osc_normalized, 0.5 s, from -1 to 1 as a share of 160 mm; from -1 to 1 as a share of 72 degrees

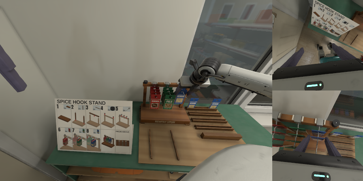R 421 -539 1010, 41 -27 -87, -54 -84 0, 67. L 414 150 1279, 0 0 -100, 0 -100 0, 128. Base. Head -30 36. Camera 146 -44 1386, 70 -41 -59, -50 -87 0

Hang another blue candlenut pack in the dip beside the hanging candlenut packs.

[-0.206, -0.053, 0.376, 0.000, 0.000, 0.000, -0.04, 0.000, 0.000, 0.000, 0.000, 0.000, 0.000, -1.00, 0.000, 0.000, 0.000, 0.000, 0.000]
